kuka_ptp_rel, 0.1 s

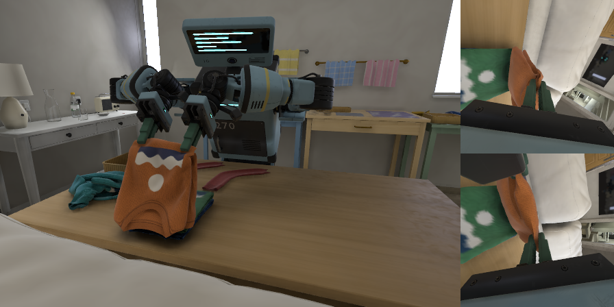R joints 132 24 -89 91 52 -70 -18, 700 -71 208, 77 10 -64, 64 -1 77, 7. L joints 131 19 -89 87 51 -72 -17, 706 50 200, 76 -6 -65, 65 1 76, 7. Torso joints 297. Base. Camera 1244 322 354, -92 -28 -27, -29 96 0

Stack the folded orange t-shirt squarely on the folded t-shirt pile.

R: PTP_REL {A1 0.55, A2 0.60, A3 -0.97, A4 1.81, A5 -0.13, A6 -0.12, A7 1.53}
R: GRIP(5.4)
L: PTP_REL {A1 0.37, A2 0.46, A3 -0.71, A4 1.72, A5 -0.12, A6 -0.34, A7 1.40}
L: GRIP(5.3)
SET_torso({t1 -1.6})
